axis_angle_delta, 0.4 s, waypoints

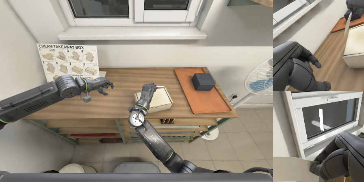R 496 -91 973, 66 -66 -35, 56 12 82, 0, tips 14 32 104, 15 41 105, 5 37 56, -8 35 49, -18 34 45. L 483 147 958, 14 -29 -95, -75 59 -30, 19, tips 12 -17 105, 13 -61 105, 6 -37 63, -8 -34 55, -18 -32 50. Base. Head 0 52. Camera 128 2 1403, 62 0 -78, 0 -100 0

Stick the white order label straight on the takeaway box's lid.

right position: -0.2 0.5 -2.0; rotation: 0.24 -0.88 0.41 3.1; thumb: 0.2 0.5 -0.1; index: 0.0 -0.4 -0.1; middle: 0.0 0.0 0.0; ring: 0.0 0.0 0.0; little: 0.0 0.0 0.0
left position: 0.7 -2.7 -0.9; rotation: 0.55 0.01 -0.83 5.4; thumb: 0.0 0.0 0.0; middle: 0.0 0.0 0.0; ring: 0.0 0.0 0.0; little: 0.0 0.0 0.0
base: 0.0 0.0 0.0
